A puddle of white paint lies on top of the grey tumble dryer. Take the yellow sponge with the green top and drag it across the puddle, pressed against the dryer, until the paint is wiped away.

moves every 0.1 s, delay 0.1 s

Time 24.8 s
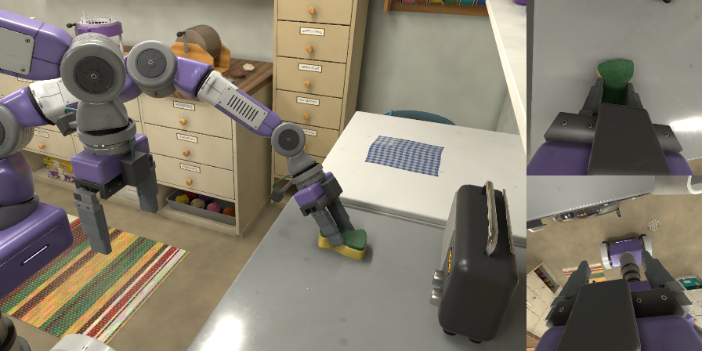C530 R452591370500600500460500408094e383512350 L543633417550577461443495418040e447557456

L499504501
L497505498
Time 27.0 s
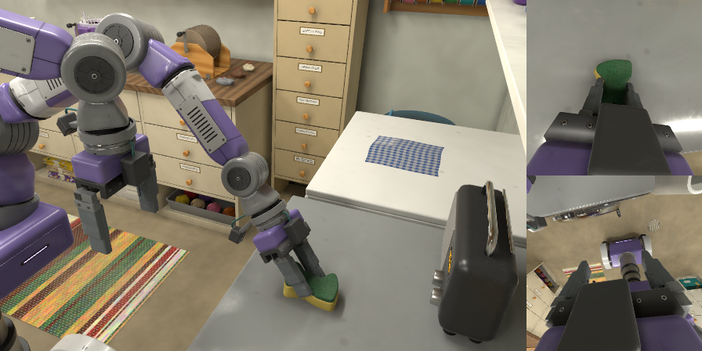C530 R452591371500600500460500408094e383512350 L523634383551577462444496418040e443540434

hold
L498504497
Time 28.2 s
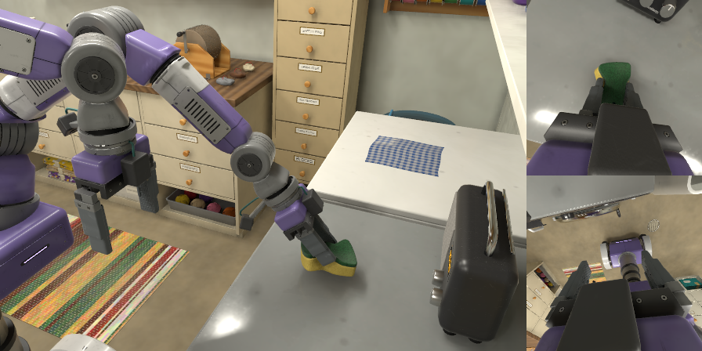C530 R452591371500600500460500408094e383512350 L536626403562578491492495400039e439537417

L529499545501467499500
L529499545500467499500
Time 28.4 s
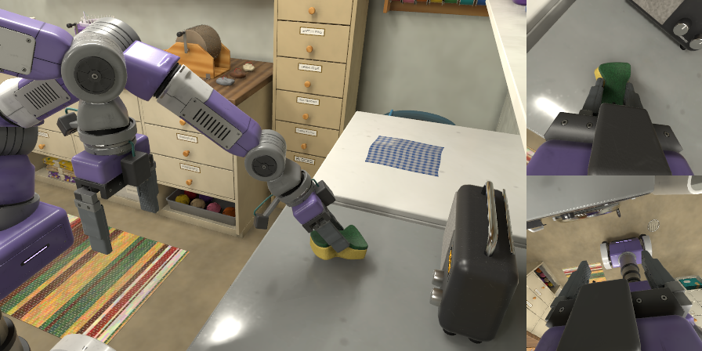C530 R452591371500600500460500408094e383512350 L542626412562578507516496401039e440543409

L527500542500469499500e514548482
L525501538501472500500
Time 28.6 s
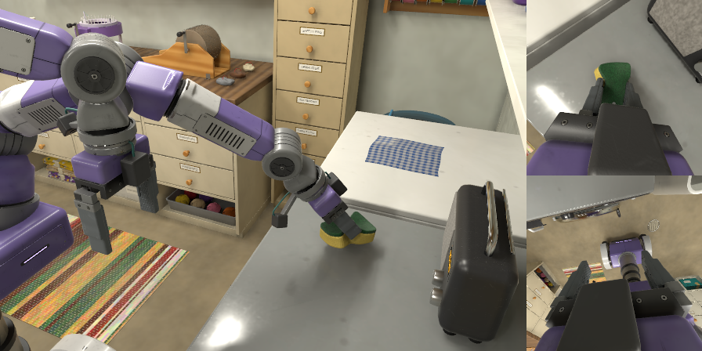C530 R452591371500600500460500408094e382512350 L548626421559578521539495408039e443553405

L519506529501477500500
L512514521500484500500
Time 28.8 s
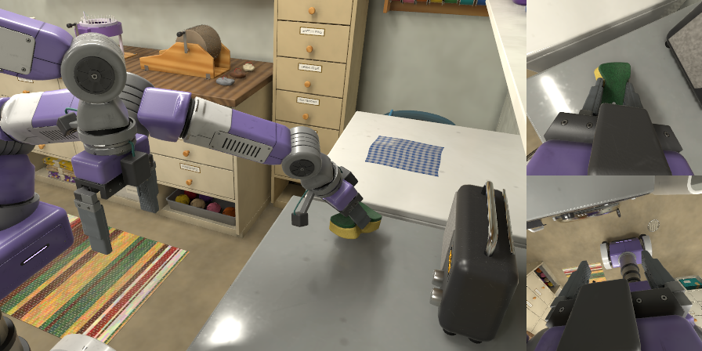C530 R452591370500600500460500408094e383512350 L552626427555578530551496414039e445559406

L507517511500492499500
L503516505
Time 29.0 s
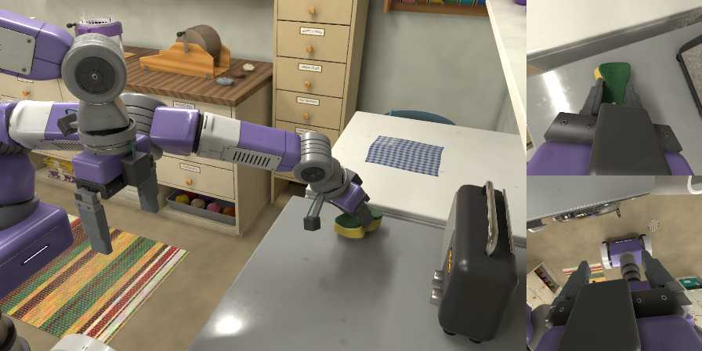C530 R452591371500600500460500408094e382512350 L554630431552578535560496420039e450571411

L500510501
L500505500
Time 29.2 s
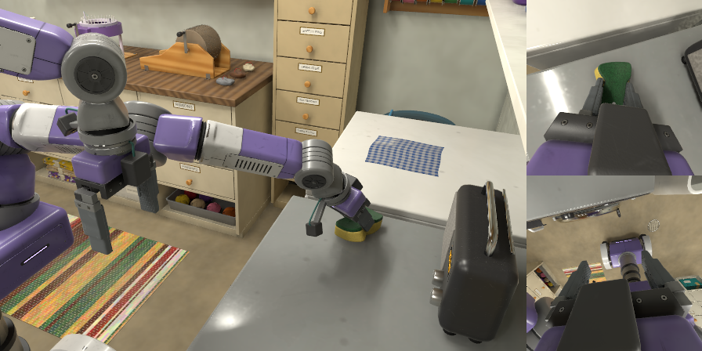C530 R452591370500600500460500408094e383512350 L554632431552577535560496420039e450572411

L500504500
L500504501500500501500
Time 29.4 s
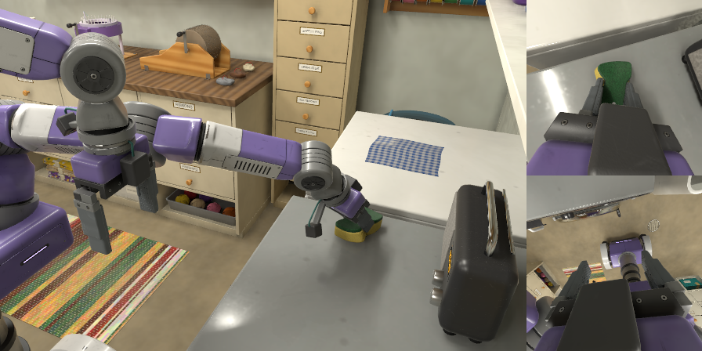C530 R452591371500600500460500408094e383512350 L554632431552577535560495420039e450573411

hold
hold
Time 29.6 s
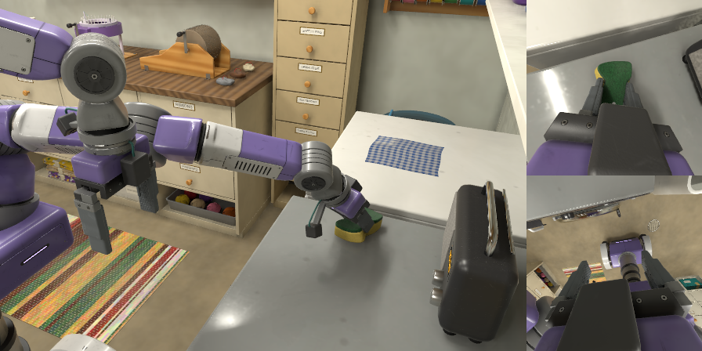C530 R452591371500600500460500408094e383512350 L554632431552578535560496420039e450573411

L500500500500500500500
hold
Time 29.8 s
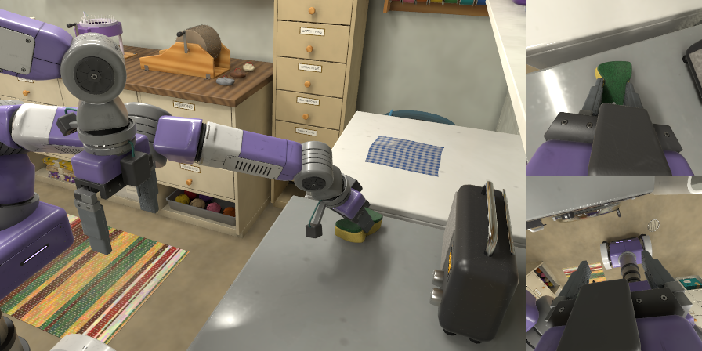C530 R452591371500600500460500408094e383512350 L554632431552578535561496421039e450573411

hold
hold
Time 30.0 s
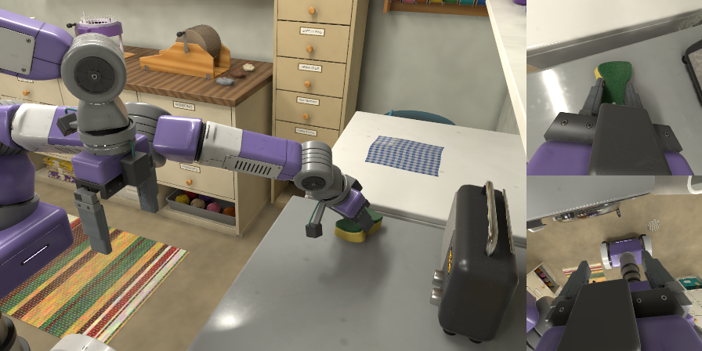C530 R452591371500600500460500408094e383512350 L554632431552577536561496421039e450573411

hold
L500500500
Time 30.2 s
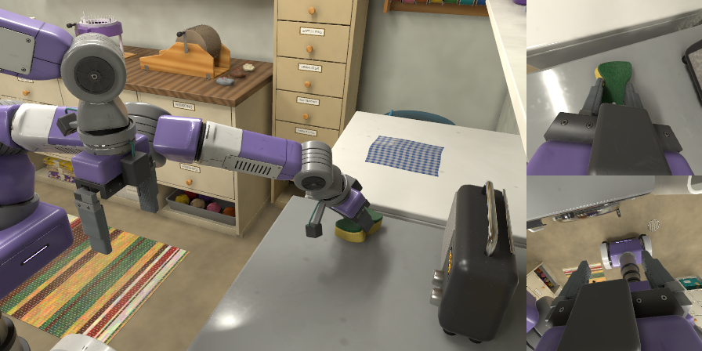C530 R452591371500600500460500408094e383512350 L554632431552577536561496421039e450573411

hold
hold
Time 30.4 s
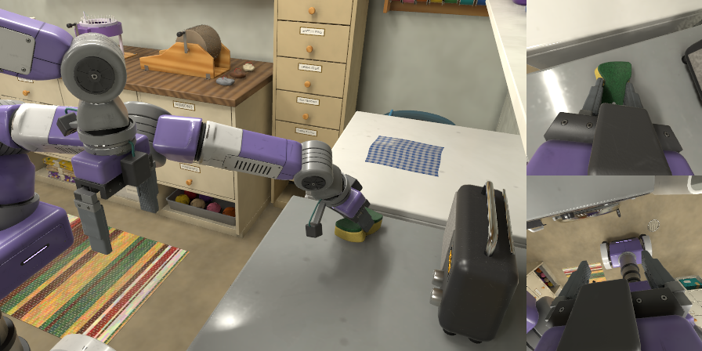C530 R452591371500600500460500408094e383512350 L554632431552577536561496421039e450572411

hold
L500501500500500500540
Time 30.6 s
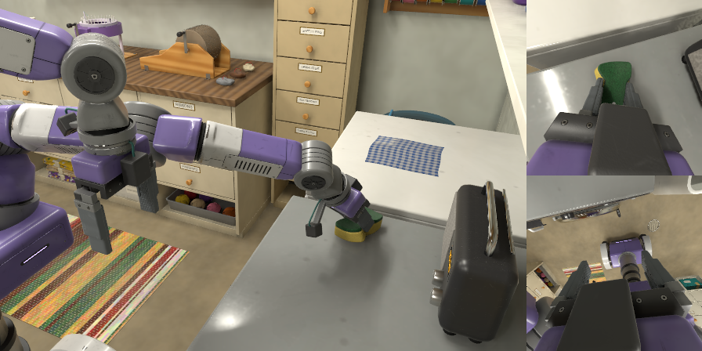C530 R452591371500600500460500408094e383512350 L554632431552578535560496420039e450572411

L500501500500500500540
L501501500500500500540
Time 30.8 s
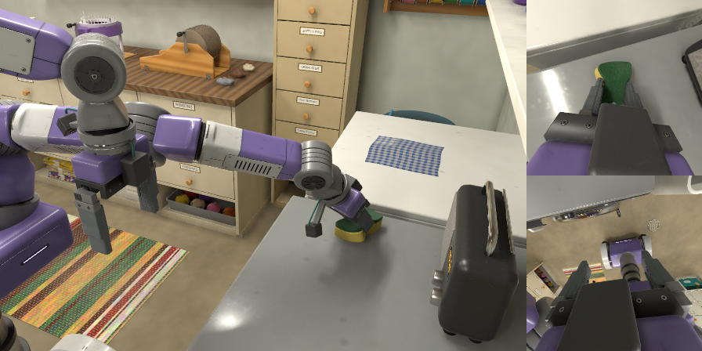C530 R452591371500600500460500408094e383512350 L554632431552577536560496420039e450572411

L501501500500500500540
L500501500500500500540
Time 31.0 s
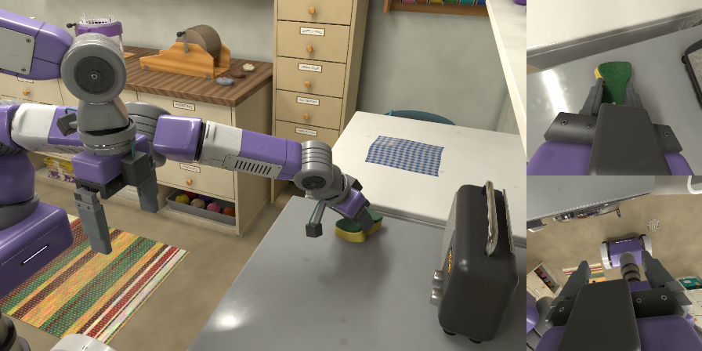C530 R452591371500600500460500408094e383512350 L554632431552577536560496420045e450572411

L500500500500500500531
hold
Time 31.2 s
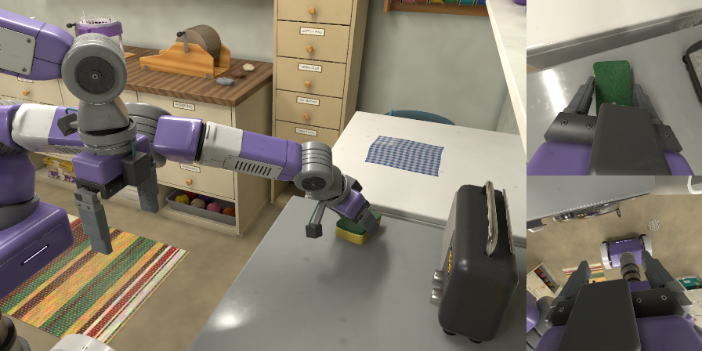C530 R452591371500600500460500408094e383512350 L554632431552577536561496421075e450573411

hold
hold
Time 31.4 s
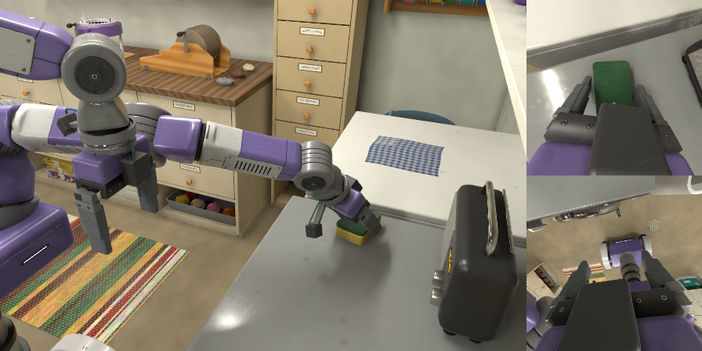C530 R452591371500600500460500408094e383512350 L554632431552577536561496421084e450573411

hold
L499498500
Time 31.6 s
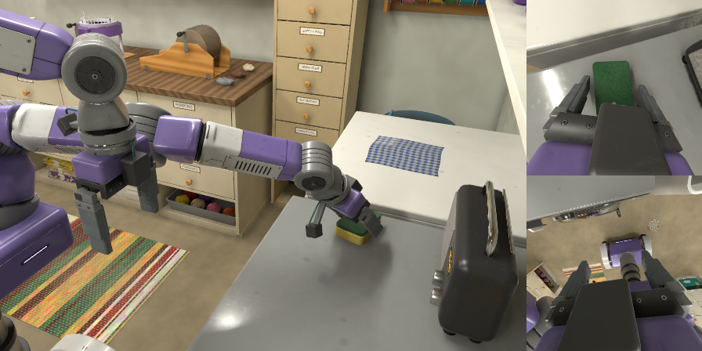C530 R452591371500600500460500408094e383512350 L554632431552577536561496421085e450573411

L496492498
L493483496500500501507
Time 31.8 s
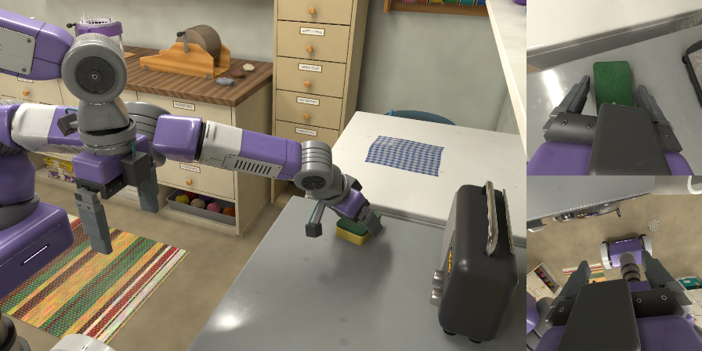C530 R452591371500600500460500408094e383512350 L553631430552577536560496420085e449570410

L488471494
L483463496500500500500
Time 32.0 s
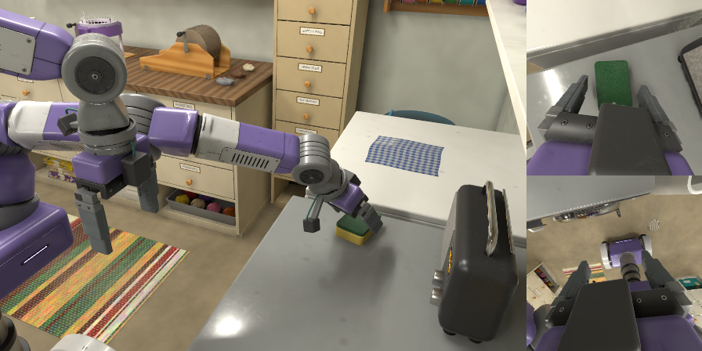C530 R452591371500600500460500408094e383512350 L552627430552578536561496420092e448568409

L478462503
L475466512
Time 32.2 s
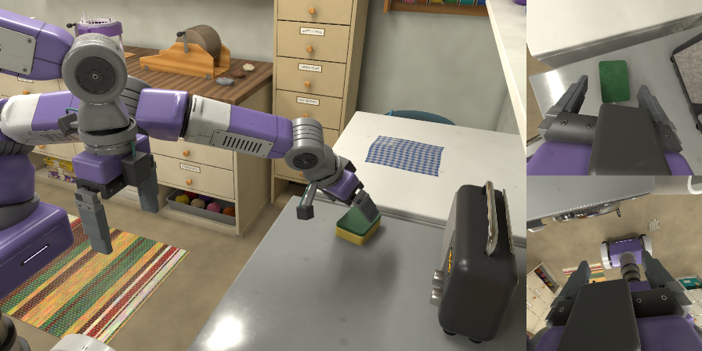C530 R452591370500600500460500408094e383512350 L546617429552578535560496420092e443554403

L473472520
L474476523
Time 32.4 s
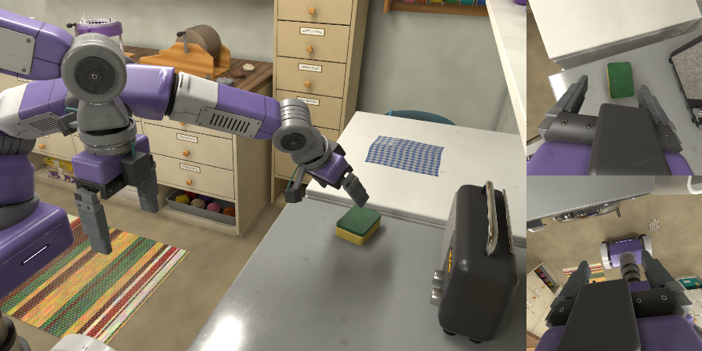C530 R452591371500600500460500408094e383512350 L541610433552578535560496420092e438545403

L478481521
L484486515
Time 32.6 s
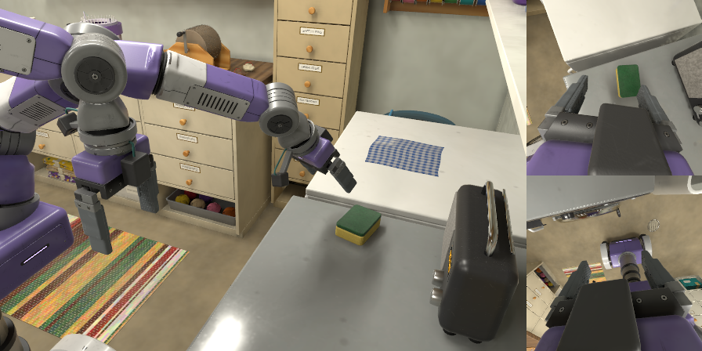C530 R452591371500600500460500408094e383512350 L536606438552578535560496420092e435538404

L491494507
L497498502
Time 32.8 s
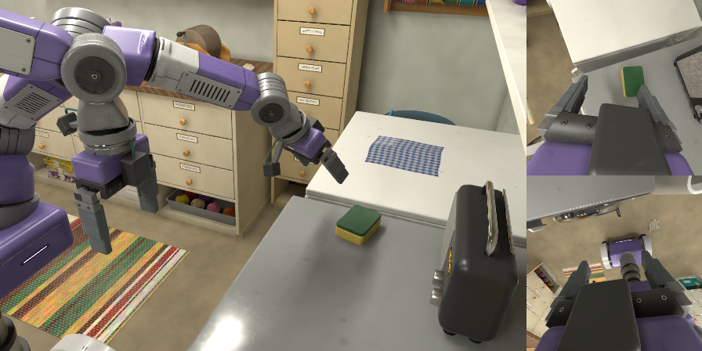C530 R452591371500600500460500408094e383512350 L534604440552578535560496420092e434536404

hold
hold
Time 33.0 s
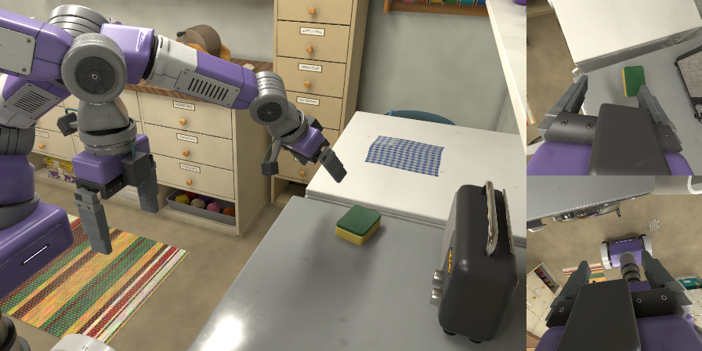C530 R452591371500600500460500408094e383512350 L533604440552578535560496420092e433535404

hold
hold
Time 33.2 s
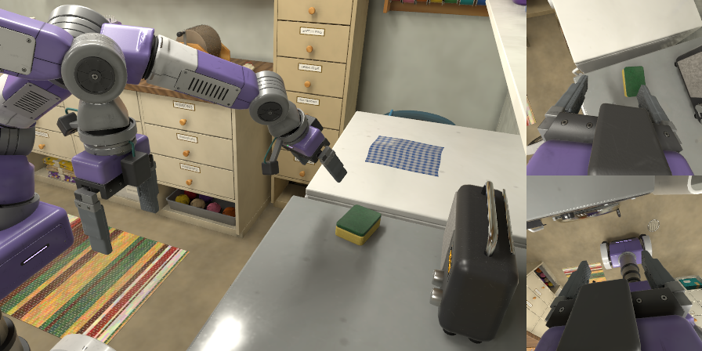C530 R452591371500600500460500408094e383512350 L533604440552578535560496420092e433535404

hold
hold
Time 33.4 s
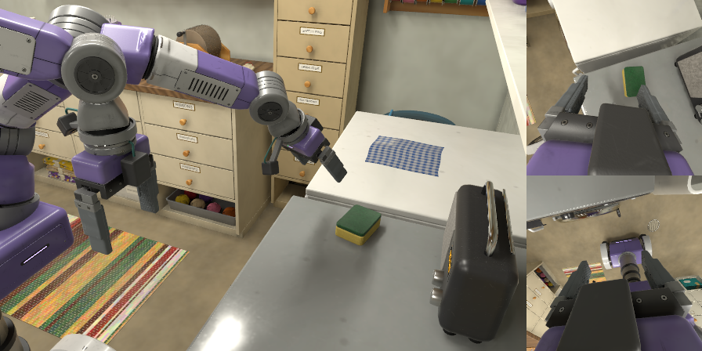C530 R452591371500600500460500408094e383512350 L533604440552578535560496420092e433535404

hold
hold
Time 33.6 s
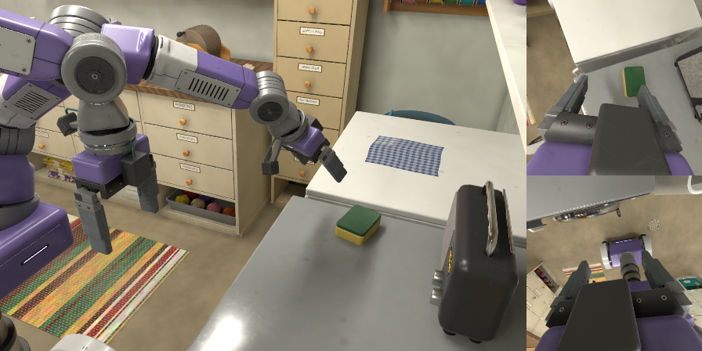C530 R452591371500600500460500408094e383512350 L533604440552578536560496420092e433535404

hold
hold
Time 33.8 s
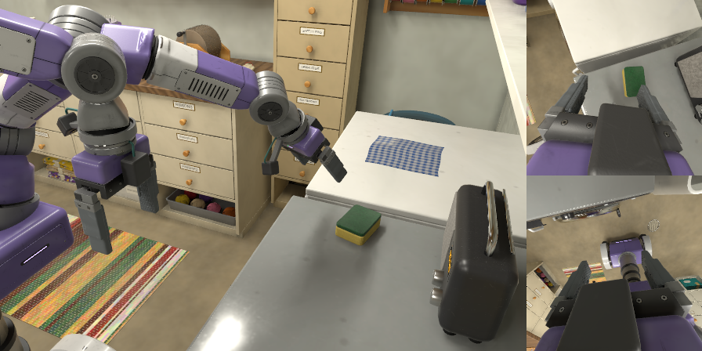C530 R452591371500600500460500408094e383512350 L533604440552578536560496420092e433535404

hold
hold
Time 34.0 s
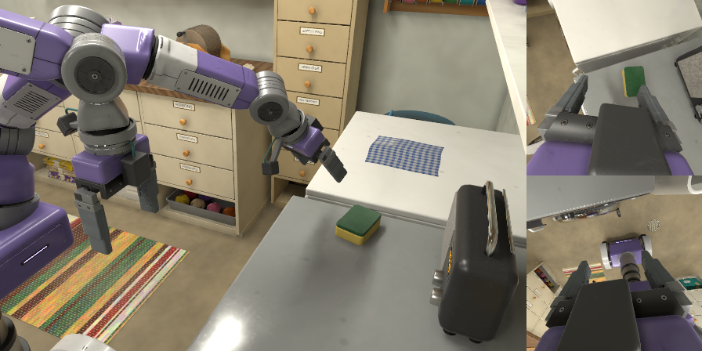C530 R452591371500600500460500408094e383512350 L533604440552578535560496420092e433535404

hold
hold
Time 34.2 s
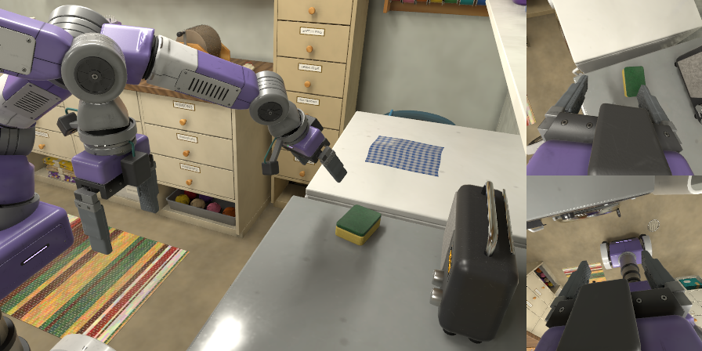C530 R452591371500600500460500408094e383512350 L533604440552578535560496420092e433535404

done
